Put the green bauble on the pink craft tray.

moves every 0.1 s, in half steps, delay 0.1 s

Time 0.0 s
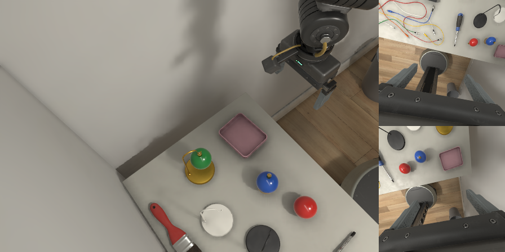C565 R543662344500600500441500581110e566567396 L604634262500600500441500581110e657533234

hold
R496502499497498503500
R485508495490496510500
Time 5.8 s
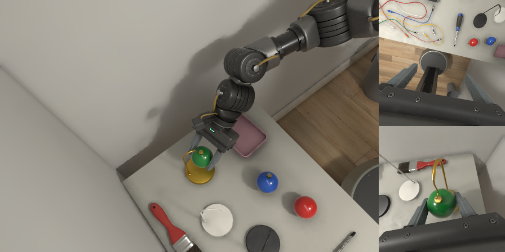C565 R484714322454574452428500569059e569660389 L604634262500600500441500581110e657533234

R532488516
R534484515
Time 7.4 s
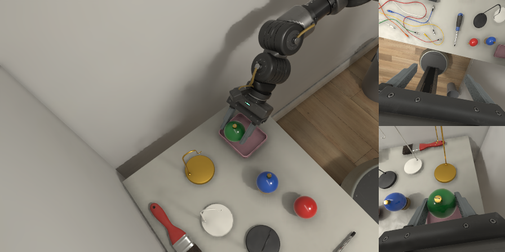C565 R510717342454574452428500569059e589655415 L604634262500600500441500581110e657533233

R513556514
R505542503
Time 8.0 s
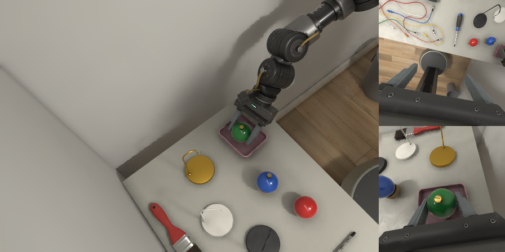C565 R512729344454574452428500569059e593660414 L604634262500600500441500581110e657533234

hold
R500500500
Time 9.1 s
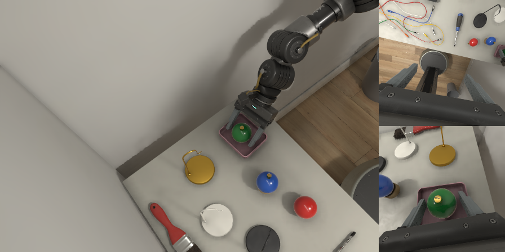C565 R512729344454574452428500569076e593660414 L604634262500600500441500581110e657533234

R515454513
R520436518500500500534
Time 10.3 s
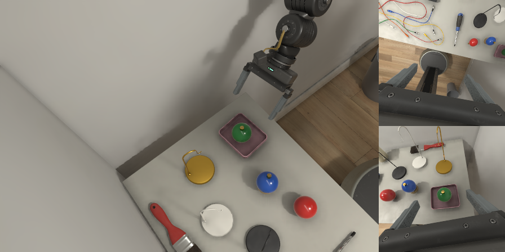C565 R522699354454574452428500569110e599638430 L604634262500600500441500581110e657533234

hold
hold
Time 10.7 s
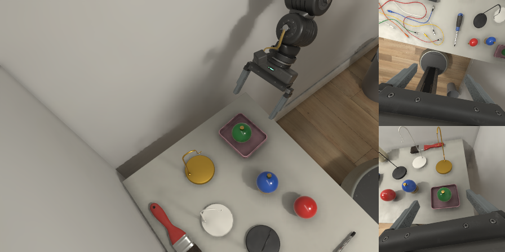C565 R522698354454574452428500569110e599638430 L604634262500600500441500581110e657533234

hold
hold
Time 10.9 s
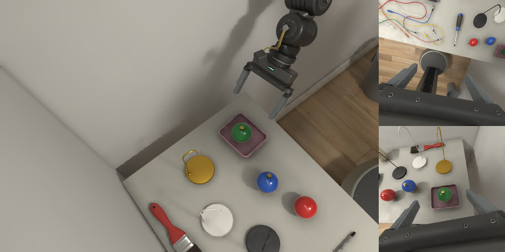C565 R522698354454574452428500569110e599638430 L604634262500600500441500581110e657533234

hold
hold
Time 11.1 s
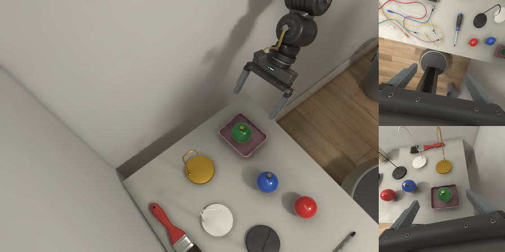C565 R522698354454574452428500569110e599638430 L604634262500600500441500581110e657533234

done
